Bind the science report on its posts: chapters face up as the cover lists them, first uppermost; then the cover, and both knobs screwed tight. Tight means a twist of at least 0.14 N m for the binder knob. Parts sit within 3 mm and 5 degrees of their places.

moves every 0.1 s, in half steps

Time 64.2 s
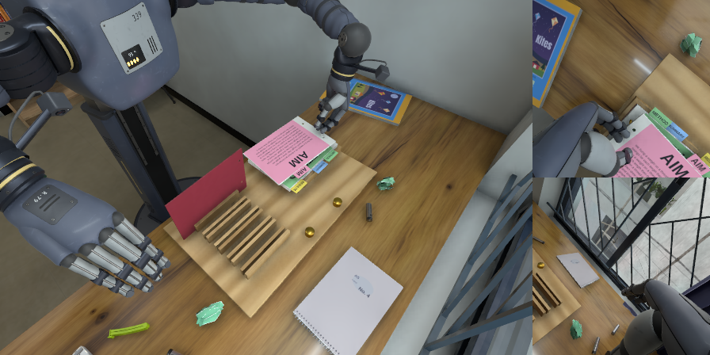C552 R450590289516598492589482458096t515488623i521606624m504606625r487607622l472604602e342563299 L534633398437563456449423462013t515467624i524439626m506438626r490459565l479460559e521578485

hold
hold
hold
hold
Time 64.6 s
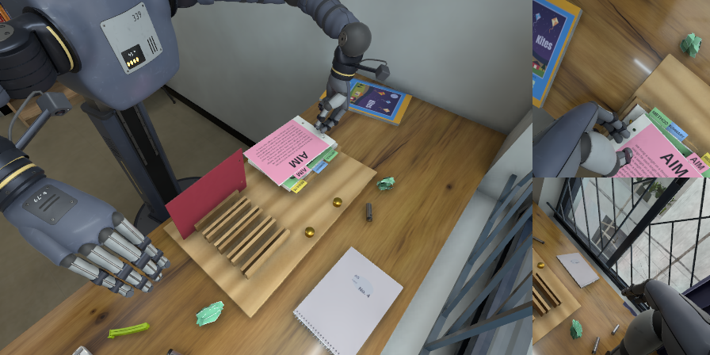C552 R450590289516598492589482458096t515488623i521606624m504606625r487607622l472604602e342563299 L534633398437563456449423462013t515467624i524439626m507439626r490459565l479460559e521578485

L508498508503510495500t500503501i500498500m500498500
L517498514506518491500
L519506514506518491500t500502500
L512514509506514493500
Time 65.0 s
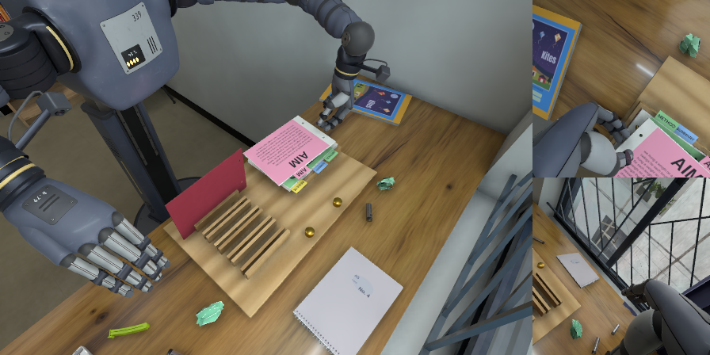C552 R450590289516598492589482458096t515488623i521606624m504606625r487607622l472604602e342563299 L537634401436568465441427465017t515469624i524437626m507437626r490459565l479460559e522577484

L505522503503508495500
L500526500
L495522497
L491514494
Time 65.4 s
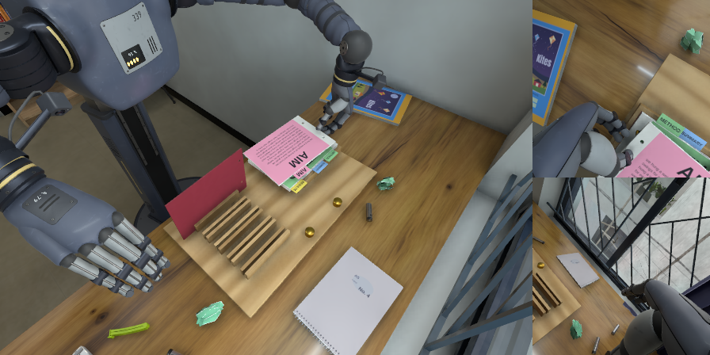C552 R450590289516598492589482458096t515488623i521606624m504606625r487607622l472604602e342563299 L537638401436570467439428466017t515469624i524437626m507437626r490459565l479460559e521579483

L489506494
L490500492
L488500491
L490500492t500496500i500506499m500505499
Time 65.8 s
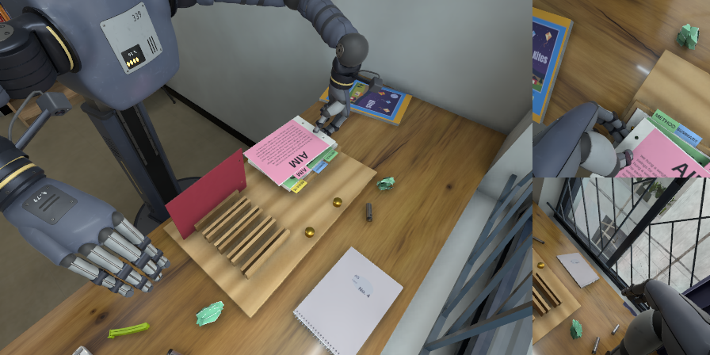C552 R450590289516598492589482458096t515488623i521606624m504606625r487607622l472604602e342563299 L535639399436570467439428466016t515469624i524437626m507438625r490459565l479460559e522579482

L493500494t500495500m500505500
Li500506500m500505500
Lt500496500i500499500m500505500
Lt500496500m500505500
Lt500500499i500502500m500501500
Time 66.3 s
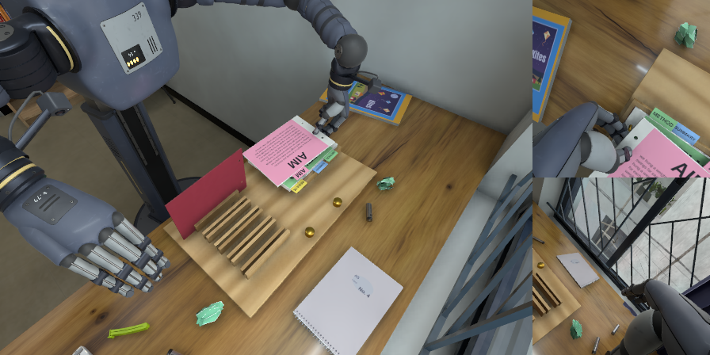C552 R450590289516598492589482458096t515488623i521606624m504606625r487607622l472604602e342563299 L534639399436570467439428466006t515464625i524441625m507444626r490459565l479460559e522579482

Lt501485494i498510497m499508495r500500499l500500499
Lt504470485i497518493m498515491r500500497l500500497
Lt506461478i496521490m498520488
Lr500500497l501500498
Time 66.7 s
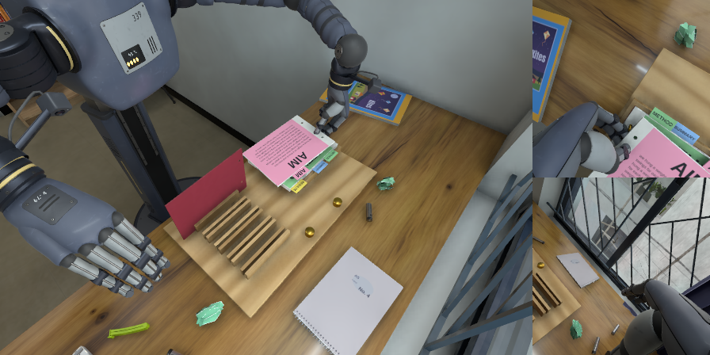C552 R450590289516598492589482458096t515488623i521606624m504606625r487607622l472604602e342563299 L534639399436570467439428466000t515460622i523445625m505445625r490459563l479460557e522579482

Lt506465480m499519488r500500497l501499498
Li497521489m499520487l501499498
Lt506467481r500500497l500500498
L500494500500500500500t505467481l500500498
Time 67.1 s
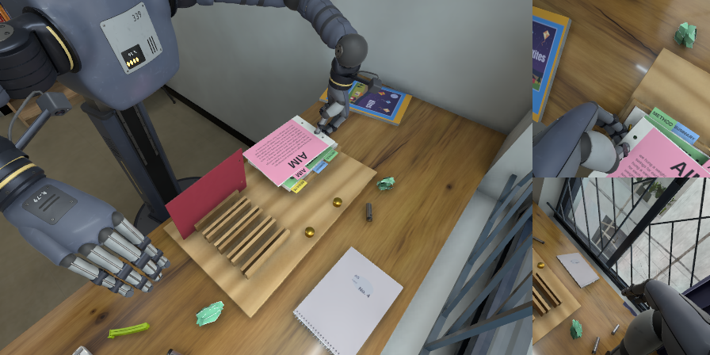C552 R450590289516598492589482458096t515488623i521606624m504606625r487607622l472604602e342563299 L534639399436569467439428466000t515459622i523444625m506445625r490459560l479460554e522579482

L500488500500500502500i496521490r500499497l500500498
L502488502495500511500e499496504
L505494503489500522500l500499498e499502504
L507500504484500535500r499499499
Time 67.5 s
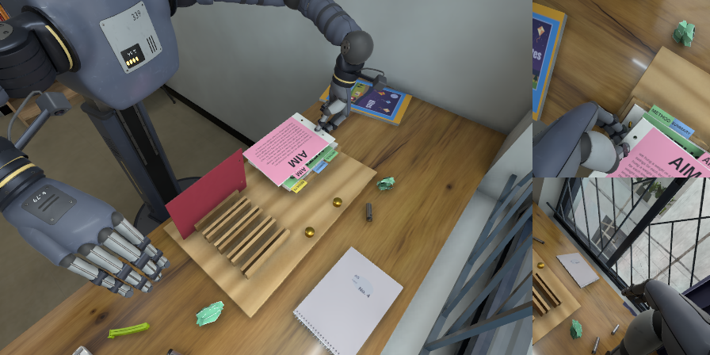C552 R450590289516598492589482458096t515488623i521606624m504606625r487607622l472604602e342563299 L534636399430562464446421470000t515459622i522445625m506446625r490459557l479459552e522579483

L507502504478498544500
L505500503475498550500
L505500505477498550500r500499499
L505500505478498546500
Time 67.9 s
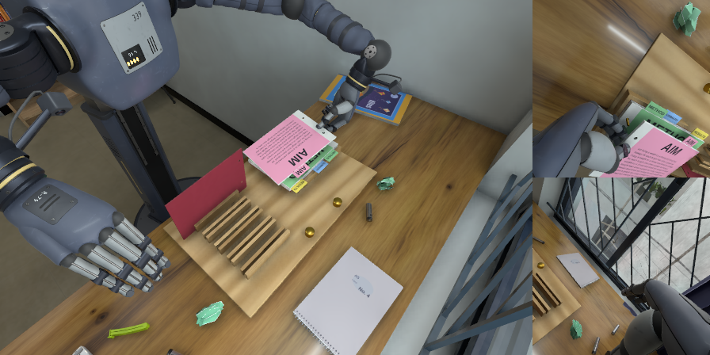C552 R450590289516598492589482458096t515488623i521606624m504606625r487607622l472604602e342563299 L535635399415527455477404485000t515460623i522447624m506447623r490458556l478459551e520586481

L505498505478494542500t505465479i497517491m499516490
L508492508483486531500
L512486513490480518500t505463479i497515493m499515492
L508488512496486509500
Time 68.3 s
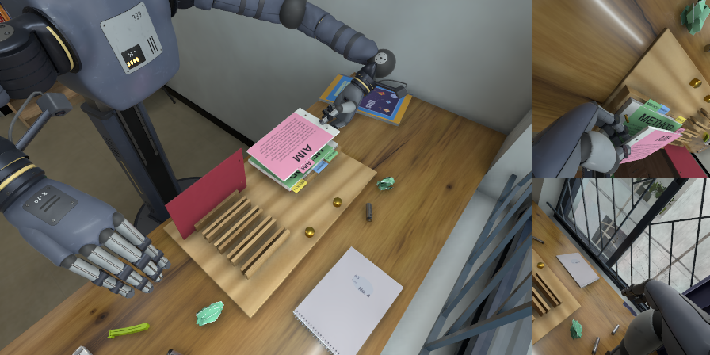C552 R450591289516598492589482458096t515488623i521606624m504606625r487607622l472604602e342563299 L537633401416501445500400497000t515461623i524449623m506448623r490457556l478459551e519592481

hold
Lt506462477i495513493
hold
L500502500500498498500
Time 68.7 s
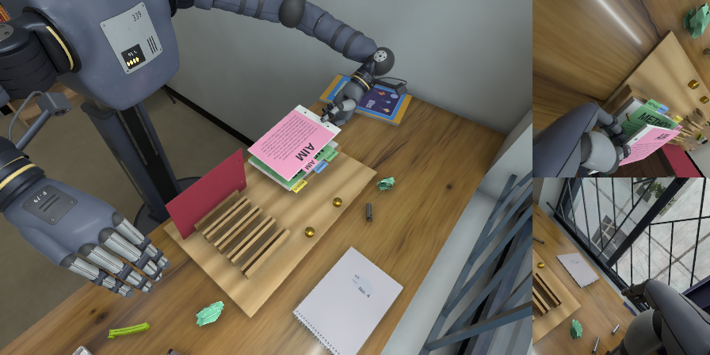C552 R450591289516598492589482458096t515488623i521606624m504606625r487607622l472604602e342563299 L537632401417500444502400498000t515461623i519448623m506449623r490457556l478459551e518592482

L500508502506496491500i501516492m499514492
L499516504512494482500
L498512500519494469500t505463478i501517492
L497504497525498460500
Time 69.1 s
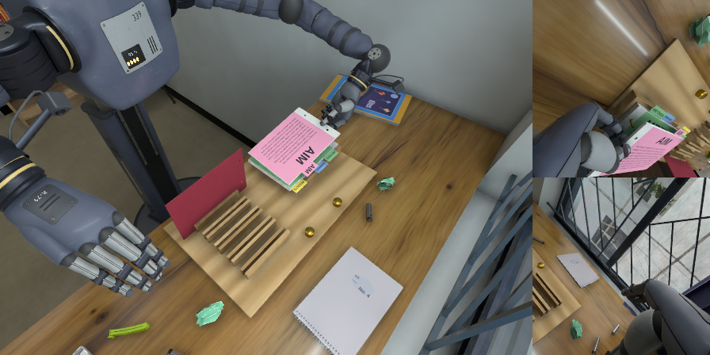C552 R450590289516598492589482458096t515488623i521606624m504606625r487607622l472604602e342563299 L537635401420515441489401489000t515461623i521448624m506448623r490457556l478459551e518589486

L495498497530500457500e510454512
L495498497532502456500
L495498495532502456500
L493500494530502457500t504465479m499517489
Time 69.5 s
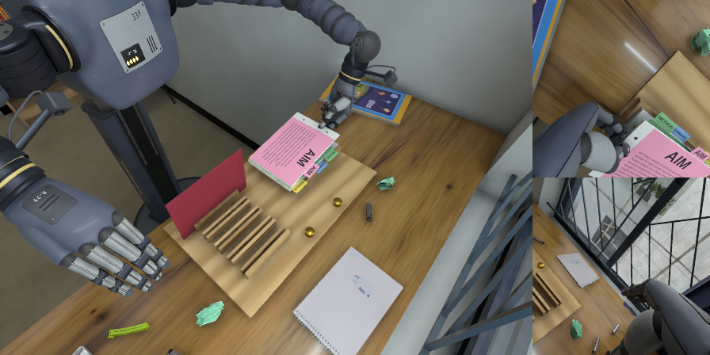C552 R450590289516598492589482458096t515488623i521606624m504606625r487607622l472604602e342563299 L537637401431552450459415467000t515459622i522446625m506446625r490457556l478459551e520581487

L495500495524500464500
L497502497518500473500t504467481m499519488
L498502500510500484500
L498500500
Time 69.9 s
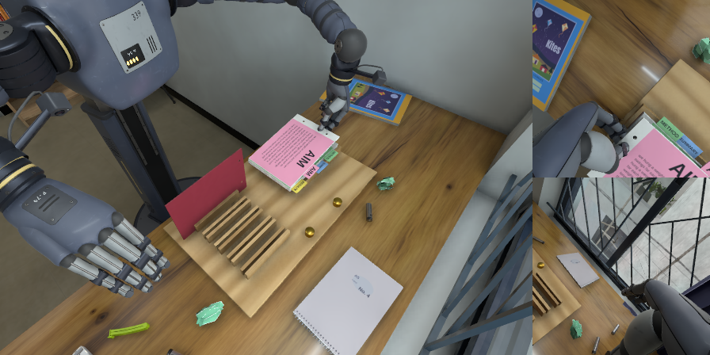C552 R450590289516598492589482458096t515488623i521606624m504606625r487607622l472604602e342563299 L536637400443571459444430456000t514458621i522444625m506445625r490457556l478459551e521577485

Lt504469482i497521489m499521486
hold
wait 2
L500502500
L500502502502500498500
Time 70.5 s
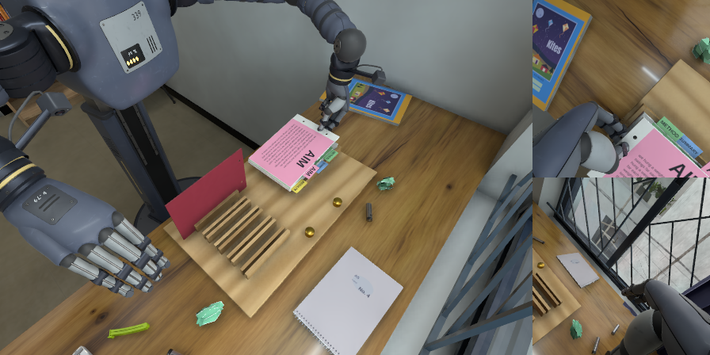C552 R450590289516598492589482458096t515488623i521606624m504606625r487607622l472604602e342563299 L536637400443571459444430456000t514457621i523444625m506445625r490457556l478459551e521577485

Lt504470483
hold
hold
L500506498500502500500
L501510496498502502500
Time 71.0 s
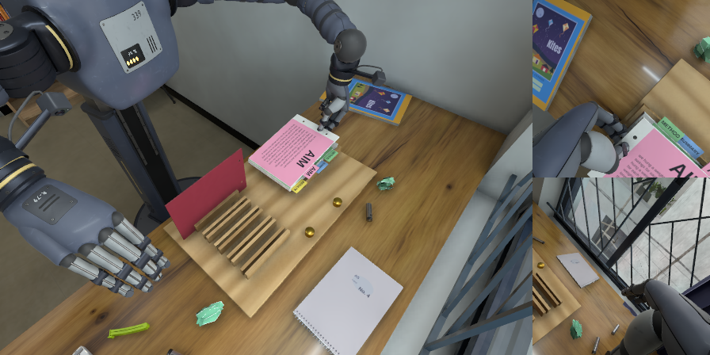C552 R450590289516598492589482458096t515488623i521606624m504606625r487607622l472604602e342563299 L536638400442571459444429456000t515458621i523444625m506445625r490457556l478459551e521578485

L500512498495502503500
L500512500495500503500
hold
Lt503471484m499522485
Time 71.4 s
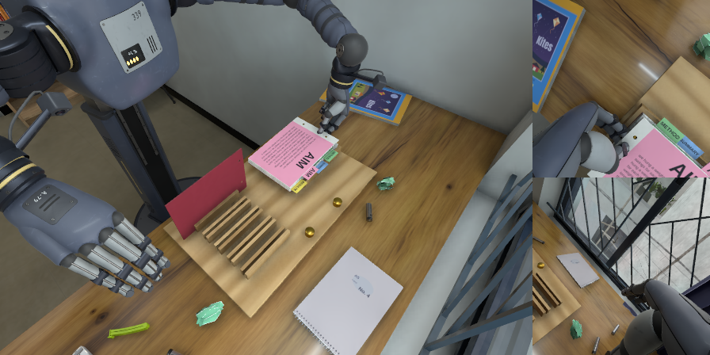C552 R450590289516598492589482458096t515488623i521606624m504606625r487607622l472604602e342563299 L536640400440568457446426459000t515458621i523444625m506445625r490457556l478459551e521579485

hold
hold
Lt501484493i498511495m500512493
Lt501500500i500501500m501500500
Lt500501500i500499500m500499500
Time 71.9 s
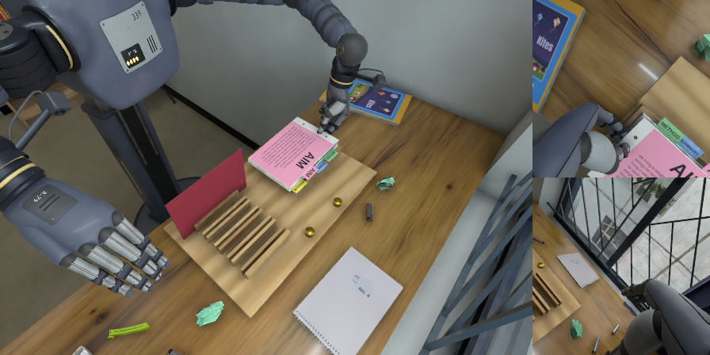C552 R450590289516598492589482458096t515488623i521606624m504606625r487607622l472604602e342563299 L536640400440568457446427459001t515460622i523443626m507444626r490457556l478459551e521579485

Lt500502500i500498500m499498500
Lt499502500i500497500m499497500
hold
L498502500i500497500
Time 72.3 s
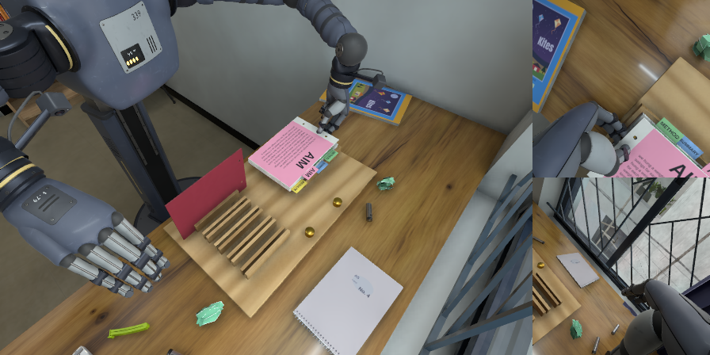C552 R450590289516598492589482458096t515488623i521606624m504606625r487607622l472604602e342563299 L536640400441568457446427458004t514462622i523442625m506442625r490457556l478459551e521579485

L498500500m500497500
L498498500t500501499i500497500
Lm500497500
L502498502
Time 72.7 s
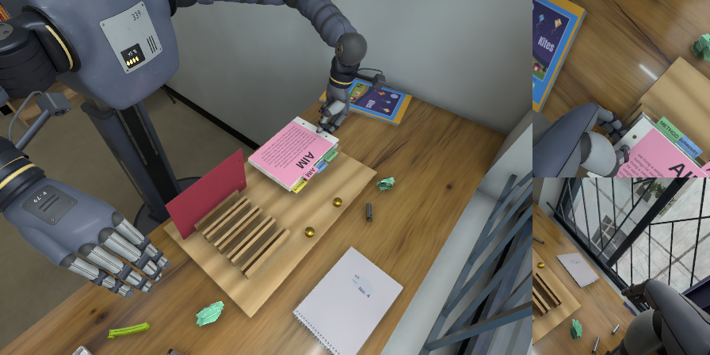C552 R450590289516598492589482458096t515488623i521606624m504606625r487607622l472604602e342563299 L536639400441568458446427458007t514462621i523440625m506440625r490457556l478459551e521579485

L505500507t501505502i501499500m501500500r500503510l501502509
L508500508t501497501i500503500m500504499r500502508l501502507
L510500508t502488497i499507498m500508497r500500503l500501503
L508500508t502483494i499509497m499509496r500500497l500500498
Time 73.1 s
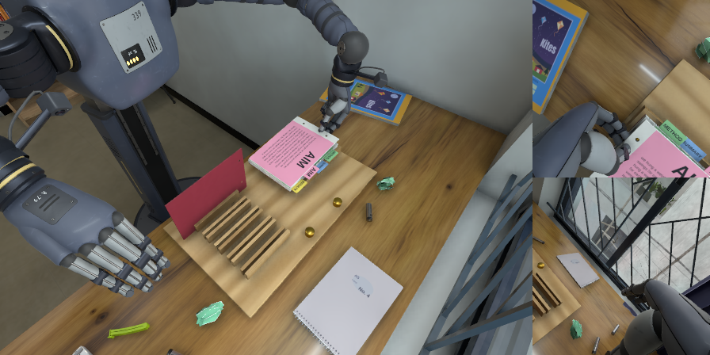C552 R450590289516598492589482458096t515488623i521606624m504606625r487607622l472604602e342563299 L538639402441568458446427458001t516459621i523442624m506444623r490459562l479461557e521579486

L508500508t501491497i499505498m500505498r500500497
L507498508t500497500i500504499m500502500r500500497l501499498
Lt499513505i501495502m501492503r500500502l500500502
L500500500
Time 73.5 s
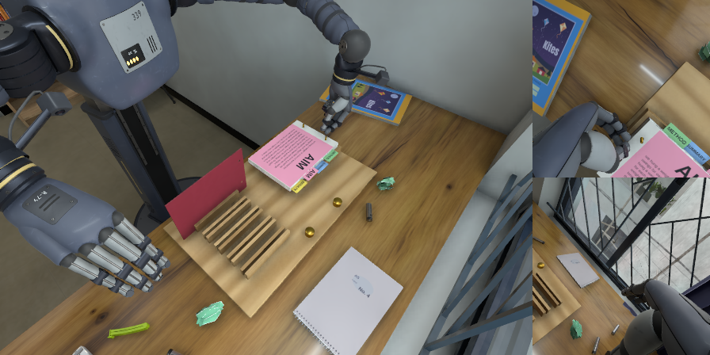C552 R450590289516598492589482458096t515488623i521606624m504606625r487607622l472604602e342563299 L539639403441568458446427458003t515461623i523442625m506443624r490459561l479461556e521579487

hold
Lr500500502l500500502
L500486500t500503500i500498500m500498500r500500502
L502460502i500498500r500500502l500500502
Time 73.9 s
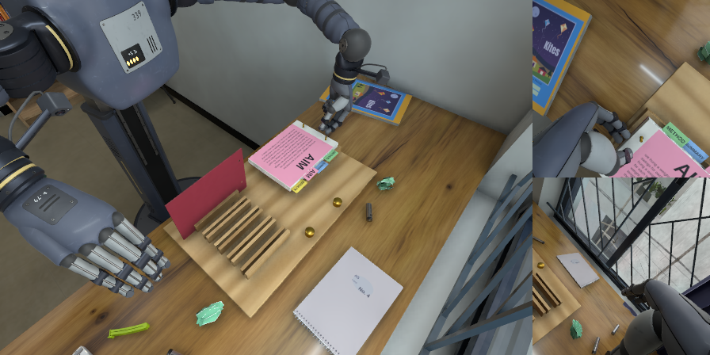C552 R450590289516598492589482458096t515488623i521606624m504606625r487607622l472604602e342563299 L539637403441568458446427458014t515468624i524439625m507438625r490460564l478461559e521578487

L492442498493504496500r500500502
L470436485477512491500e494480538
L451446473462516486500l501500500e489488549
L438460466455518482500
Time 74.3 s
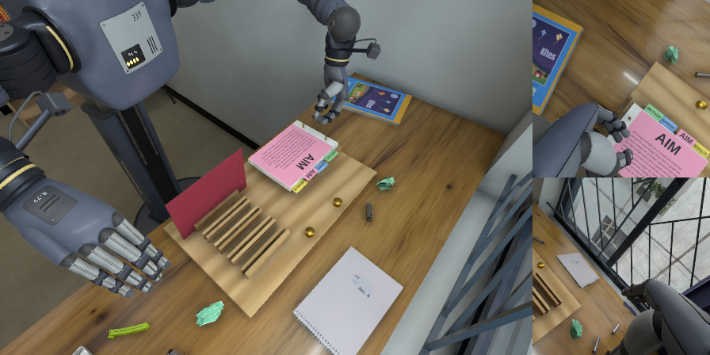C552 R450591289516598492589482458096t515488623i521606624m504606625r487607622l472604602e342563299 L532625398443565450436426477016t515469624i524438625m506438625r490460566l479461560e519575493

L434474465453520481500
L434482463451522481500
L436490463451522481500
L440494466449520481500
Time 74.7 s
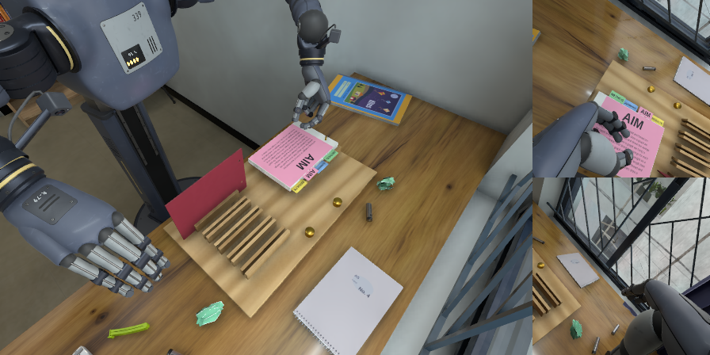C552 R450590289516598492589482458096t515488623i521606624m504606625r487607622l472604602e342563299 L518621389443554438424436513016t515469624i524438625m506438625r490460566l479461559e515578502

L441502469449520481500
L445508471451520481500
L447514472451520481500
L447518472451520481500
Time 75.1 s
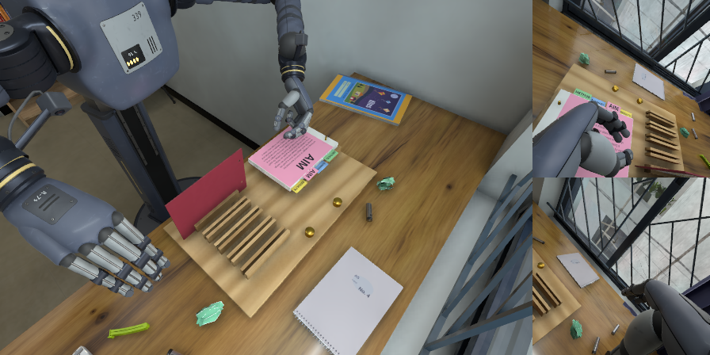C552 R450590289516598492589482458096t515488623i521606624m504606625r487607622l472604602e342563299 L506622382441539430420459545016t515469624i524438625m506438625r490460566l479461559e511586507

L445518471451522481500
L447518472449520481500
L449520470453518481500
L450520468460516485500
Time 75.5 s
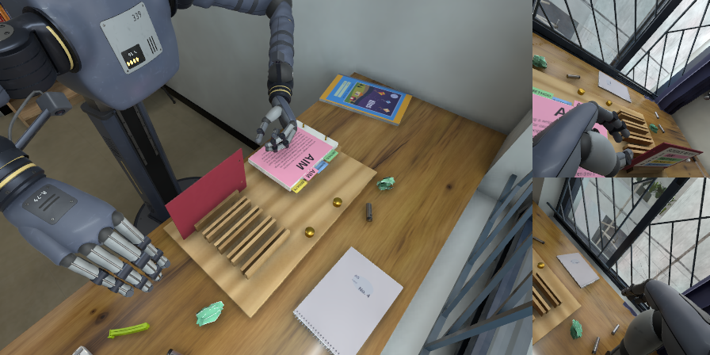C552 R450590289516598492589482458096t515488623i521606624m504606625r487607622l472604602e342563299 L495626375435525428425491565016t515469624i524438625m506438625r490460566l479461559e508596505

L454520465474512490500
L459522464487506495500
L471518473
hold
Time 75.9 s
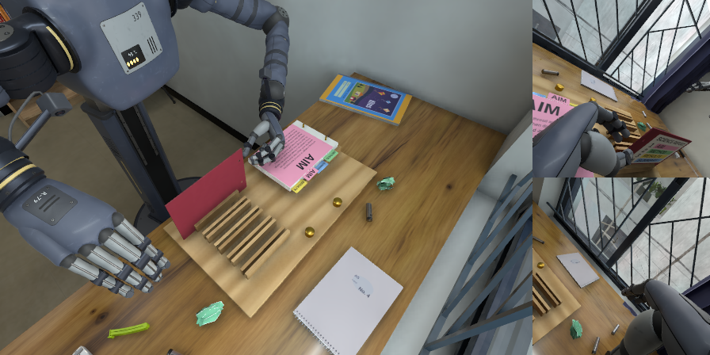C552 R450590289516598492589482458096t515488623i521606624m504606625r487607622l472604602e342563299 L487630369433521429428500569016t515469624i524438625m506438625r490460566l479461559e506607498

hold
hold
L500500500
L495502495
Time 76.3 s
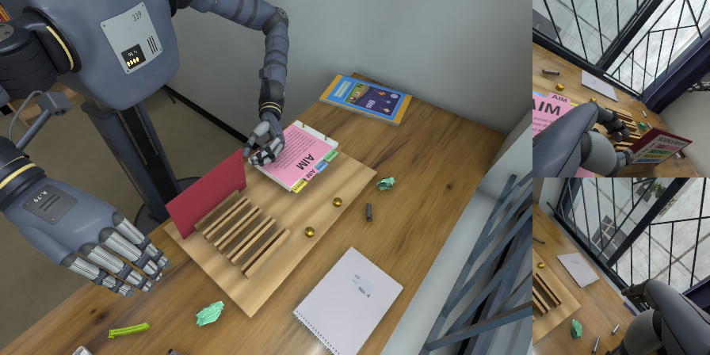C552 R450590289516598492589482458096t515488623i521606624m504606625r487607622l472604602e342563299 L487630369433521429427500569016t515469624i524438625m506438625r490460566l479461559e505608498

L485504484
L480506479
L478506477
L483506482t500495500i500505500m500504500
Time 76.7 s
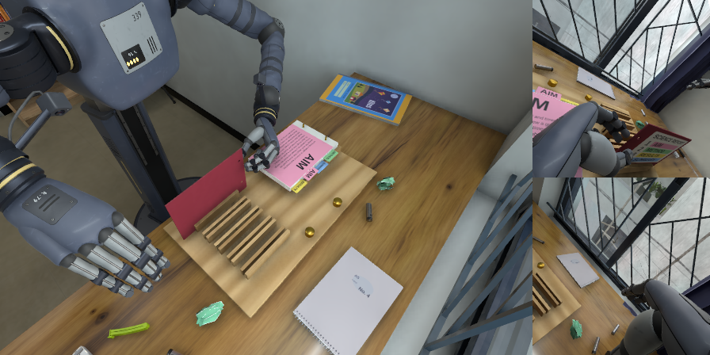C552 R450590289516598492589482458096t515488623i521606624m504606625r487607622l472604602e342563299 L483631364433521429427499569015t515469624i524438625m506438625r490460566l479461559e502614495

L492502492
Lt500495500i500505500m500504500
Lt500496500i500505500m500504500
Lt500496500i500505500m500504500
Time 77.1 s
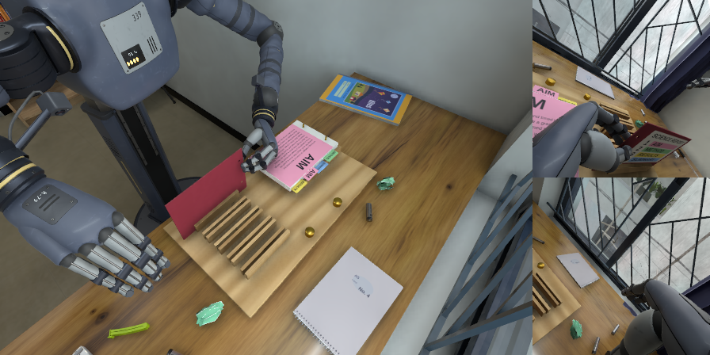C552 R450590289516598492589482458096t515488623i521606624m504606625r487607622l472604602e342563299 L483631364433521429427500569003t515462624i524445626m506443625r490460566l479461559e501616494

Lt500496500i500506500m500504500
Lt500495500m500505500
Lt500499499i499502499m500502500
Lt502483493i497509496m499506496r500500499l500500499
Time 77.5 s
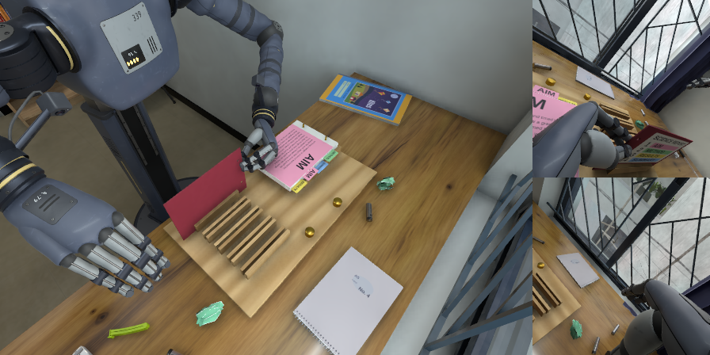C552 R450590289516598492589482458096t515488623i521606624m504606625r487607622l472604602e342563299 L483631364433521429427500569000t515462625i524448626m507447625r490460566l479461559e501616494

Lt504467483i495516492m498513492r500500497l500500497
Lt506458474i494522488m498518488
L500502500t507460475r500500497l501500497
Lt508461476i499523488r500500497
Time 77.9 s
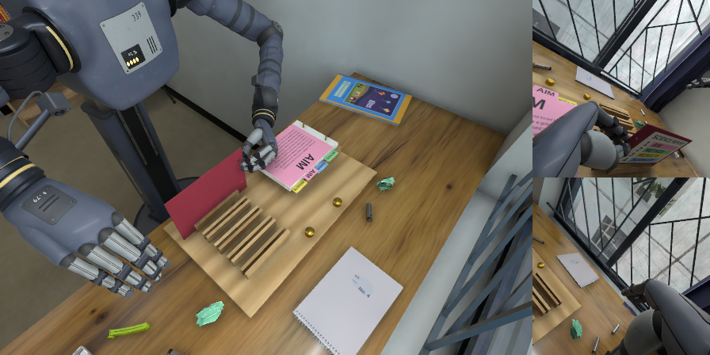C552 R450590289516598492589482458096t515488623i521606624m504606625r487607622l472604602e342563299 L483631364433521429427500569000t515459624i523448625m506447624r490460562l479461556e501616494

Lt506461476i495522488l501499498
Li494521489r500500497l500500498
hold
Li494521489m498517490r500499497l500500498
Le491508502
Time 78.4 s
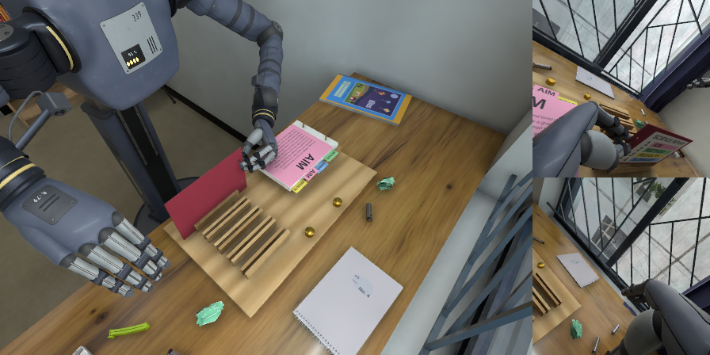C552 R450590289516598492589482458096t515488623i521606624m504606625r487607622l472604602e342563299 L483631364433521429427499569000t516459624i524449625m506448624r490460559l479460553e501616494

hold
Lr499499498l500499499e479520502
Le471530502
L498500500e467534503
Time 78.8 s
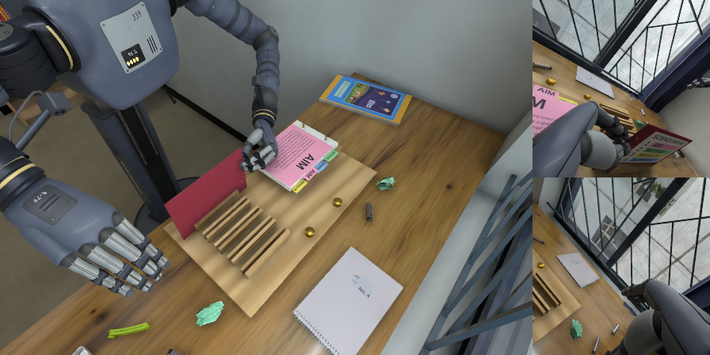C552 R450590289516598492589482458096t515488623i521606624m504606625r487607622l472604602e342563299 L483631364433521429427499569000t516459624i524448625m507448624r490458556l479459552e496621494

L500490502r500498499l500499499e471526502
L505470505497500503500e486510507
L510450510495500505500e504492511
L518438518494500507500
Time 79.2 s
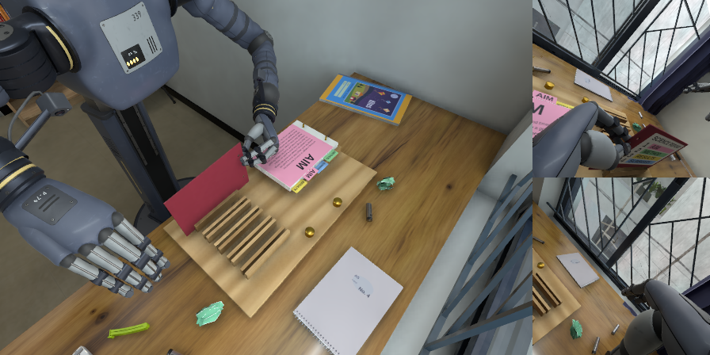C552 R450590289516598492589482458096t515488623i521606624m504606625r487607622l472604602e342563299 L484626365433518428427499568000t515459624i524448625m507448624r490457556l478458551e493623495

L530440529494500507500
L550458550497500505500e518454549
L571474569501500504500e494464562
L584484584503500505500
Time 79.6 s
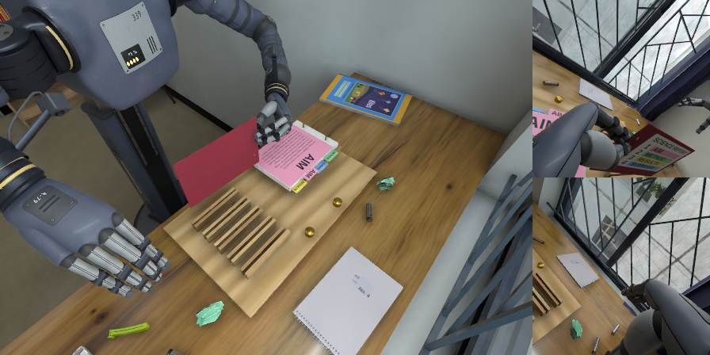C552 R450590289516598492589482458096t515488623i521606624m504606625r487607622l472604602e342563299 L494616375432515428427498568000t515459624i524448626m507447624r490457556l478458551e495615505

L588488591503502507500
L590490592
L593492590505502507500
L592496586512500513500
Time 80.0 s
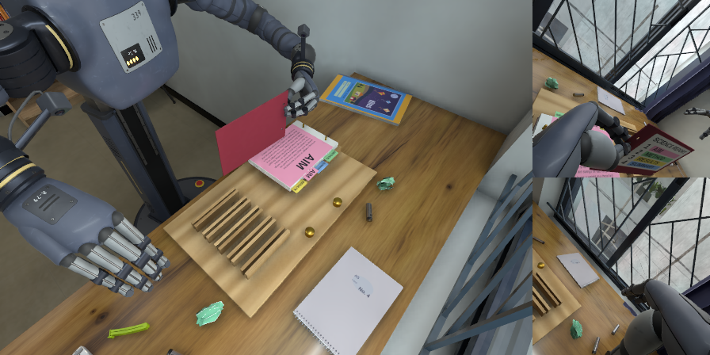C552 R450590289516598492589482458096t515488623i521606624m504606625r487607622l472604602e342563299 L513614395431514429428493569000t515459623i524448626m507447624r490457556l478458551e489611516

L583502569518500520500
L561510540527502528500
L540516515535502534500
L525518499539502537500
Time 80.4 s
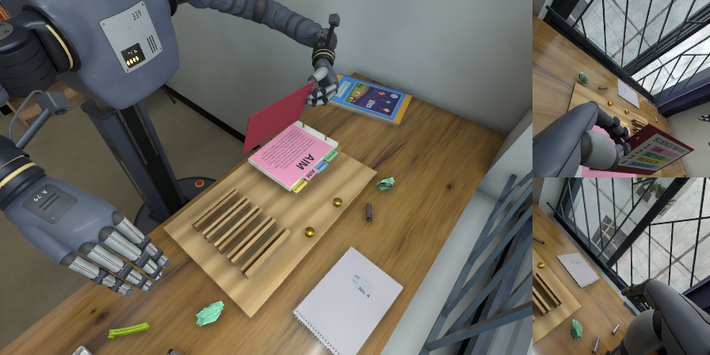C552 R450590289516598492589482458096t515488623i521606624m504606625r487607622l472604602e342563299 L526616406428513432432466565000t515459623i524448626m507447624r490457556l478458551e494603518

L520518492539502537500
L517520489539502535500
L516520491539502535500
L516520491537500537500
